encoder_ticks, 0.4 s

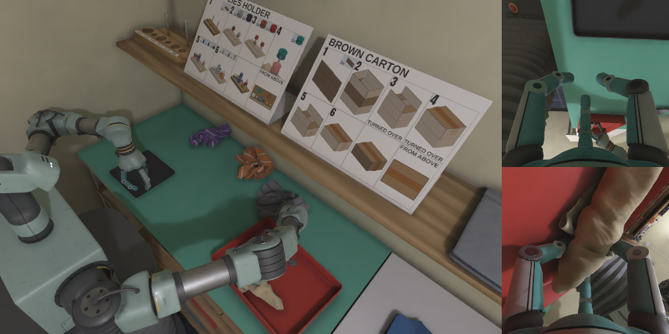R joints 93 27 -131 59 -91 128 -23, 437 -279 41, -75 3 -66, -66 2 75, 47, tips 0 -32 147, 27 16 146, -28 16 147. L joints 69 65 -66 130 -118 100 66, 373 238 101, 2 -29 -96, 83 54 -15, 39, tips 0 27 146, 24 -14 147, -24 -14 147. Torso joints 296. Base. Camera 47 -579 1043, 53 46 -71, 70 -71 6
3102,2353,560,2721,1014,3509,1781,47,0,-32,147,27,16,146,-28,16,147,2833,2790,1293,3527,703,3187,2804,39,0,27,146,24,-14,147,-24,-14,147,296,0,0,2048

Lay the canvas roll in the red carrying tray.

3107,2352,557,2720,1013,3516,1776,56,0,-36,147,33,17,147,-30,17,147,2833,2790,1293,3528,703,3186,2804,39,0,27,146,24,-14,147,-23,-14,147,296,0,0,2048
